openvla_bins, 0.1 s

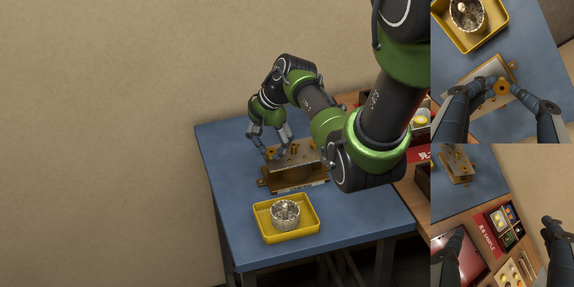R 473 -170 1163, -18 21 96, 12 -96 24, 126, tips 0 -75 146, 12 74 147, -12 74 147. L 133 17 1332, 14 78 61, -88 -18 43, 19, tips 0 20 145, 12 -17 146, -12 -17 146. Base. Camera 965, -11 -77 -63

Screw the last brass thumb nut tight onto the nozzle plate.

128 128 128 128 128 128 255 128 128 128 128 128 128 128 128 128 128 128 128 131 151 147 9 128 130 129 128 126 129 128 127 128 128 128 128
